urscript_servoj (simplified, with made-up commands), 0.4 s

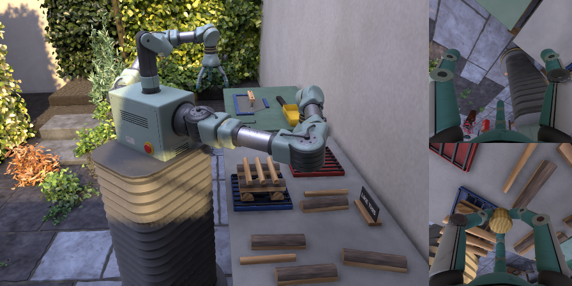R joints 103 92 -90 121 -129 127 -57, 309 -475 1013, -1 0 -100, -74 -67 1, 33, tips 0 -24 146, 21 12 146, -22 13 146. L joints 119 25 -102 83 -103 116 -58, 522 131 1152, 0 0 -100, 26 -97 0, 142, tips 0 82 147, 71 -41 147, -71 -41 147. Torso joints 367. Base. Camera -686 -880 1624, 68 57 -46, 63 -78 -4
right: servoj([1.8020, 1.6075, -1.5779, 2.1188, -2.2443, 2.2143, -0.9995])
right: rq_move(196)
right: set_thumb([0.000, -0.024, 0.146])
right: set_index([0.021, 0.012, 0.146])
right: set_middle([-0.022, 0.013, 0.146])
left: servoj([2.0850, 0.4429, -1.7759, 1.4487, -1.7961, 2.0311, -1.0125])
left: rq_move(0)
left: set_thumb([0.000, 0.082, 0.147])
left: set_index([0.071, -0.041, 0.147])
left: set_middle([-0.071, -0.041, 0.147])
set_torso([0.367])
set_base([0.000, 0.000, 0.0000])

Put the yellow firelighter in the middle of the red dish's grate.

right: servoj([1.6762, 1.2249, -1.6677, 1.7379, -2.1495, 1.9038, -0.8047])
right: rq_move(222)
right: set_thumb([0.000, -0.015, 0.142])
right: set_index([0.011, 0.007, 0.141])
right: set_middle([-0.011, 0.006, 0.141])
left: servoj([2.0838, 0.4442, -1.7746, 1.4528, -1.7962, 2.0296, -1.0087])
set_base([0.000, 0.000, 0.0004])
